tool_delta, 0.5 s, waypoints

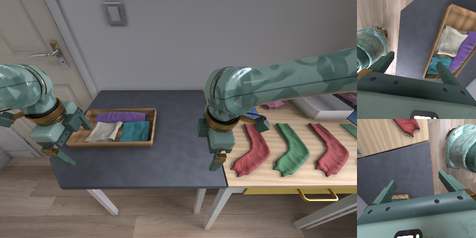R 90 336 254, -1 99 16, 2 16 -99, 110. L -298 341 272, 0 99 13, -1 -13 99, 110. Base. Head 0 42. Camera 501, 0 67 74, 100 0 0

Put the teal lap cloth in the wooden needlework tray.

R504502500499501500500 L500498500500500500500 B500500500
